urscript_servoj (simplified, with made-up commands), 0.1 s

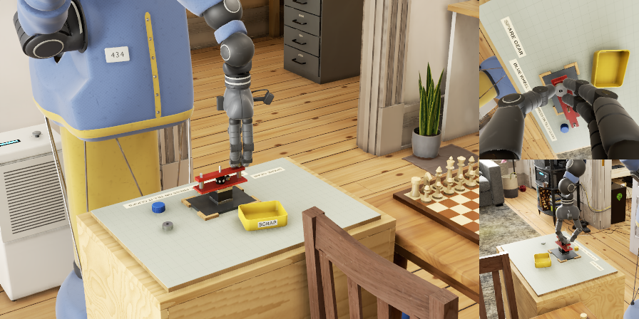R joints 139 3 -138 109 -35 34 -150, 694 50 121, 0 -1 -100, 95 -32 1, 11, tips 0 -18 176, 15 16 178, -15 16 178. Torso joints 526. Camera 2249 -754 894, -81 42 -41, 47 88 -1
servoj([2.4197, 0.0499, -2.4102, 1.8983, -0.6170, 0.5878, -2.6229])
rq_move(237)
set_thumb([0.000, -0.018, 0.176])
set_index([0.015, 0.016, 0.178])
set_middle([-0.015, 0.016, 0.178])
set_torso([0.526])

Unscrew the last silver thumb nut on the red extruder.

servoj([2.4183, 0.0515, -2.4087, 1.8979, -0.6192, 0.5873, -2.6167])
rq_move(236)
set_thumb([0.000, -0.019, 0.176])
set_index([0.015, 0.017, 0.178])
set_middle([-0.015, 0.017, 0.178])
